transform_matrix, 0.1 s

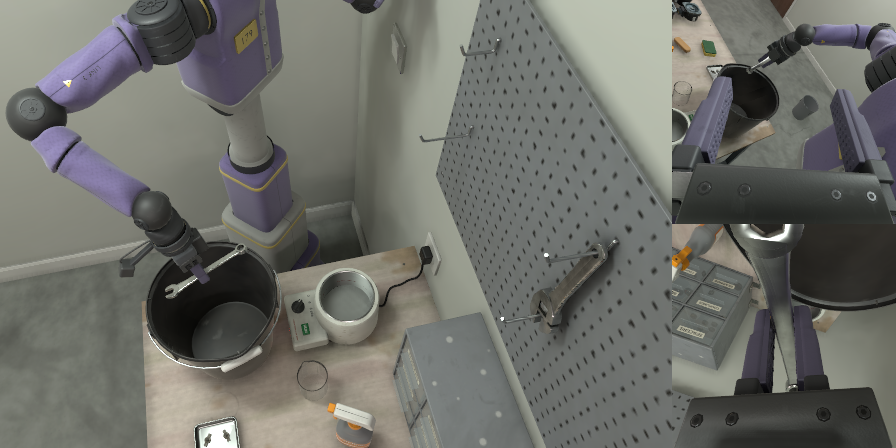R 211 -395 413, 32 0 -95, -87 41 -29, 13. L 265 79 755, 7 -99 -13, -90 -12 42, 68. Camera 669 -641 1321, -28 44 -85, 85 53 0
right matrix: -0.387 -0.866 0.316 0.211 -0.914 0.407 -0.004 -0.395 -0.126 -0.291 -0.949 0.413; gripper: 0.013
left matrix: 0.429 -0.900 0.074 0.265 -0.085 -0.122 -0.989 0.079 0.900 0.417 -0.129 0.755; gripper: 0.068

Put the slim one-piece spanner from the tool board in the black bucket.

right matrix: -0.376 -0.885 0.275 0.202 -0.921 0.389 -0.005 -0.407 -0.102 -0.255 -0.962 0.364; gripper: 0.000
left matrix: 0.428 -0.901 0.074 0.256 -0.084 -0.122 -0.989 0.078 0.900 0.417 -0.128 0.745
